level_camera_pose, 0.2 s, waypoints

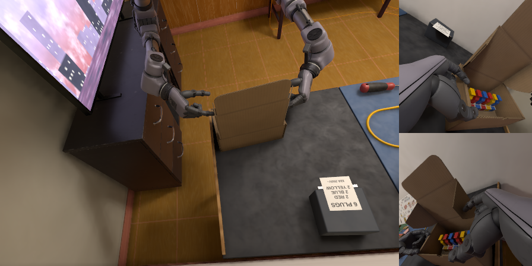R -83 545 456, 92 38 7, 7 0 -100, 57, tips 15 -3 124, 25 94 126, 5 44 74, -11 40 66, -27 37 59. L 156 603 479, -93 33 -16, -21 -13 97, 32, tips 15 -14 125, 23 -79 126, 5 -43 74, -11 -40 66, -27 -37 60. Base. Camera 700, -17 83 53, 98 20 0
R479636364592538507507500400057t500500500i500500500m500500500r500500500l500500500 L539651370407533484479487597032t500500500i500500500m500500500r500500500l500500500 B500500500

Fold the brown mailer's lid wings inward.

R473636360592538512513500401057t500501500i500501500m500500499 L539652370407534485479486597037t497501500i500493500
